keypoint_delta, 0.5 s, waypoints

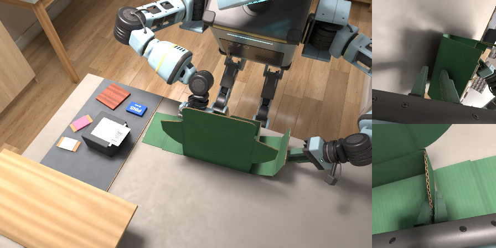R -22 913 562, -19 87 -47, -93 -1 36, 4. L 296 883 463, -71 66 26, -62 -75 21, 24. Base. Camera 941, -4 83 56, 100 5 0

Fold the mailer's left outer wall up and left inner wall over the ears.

R501501500500501501508501497 L443475526475475491517526476 B500500500
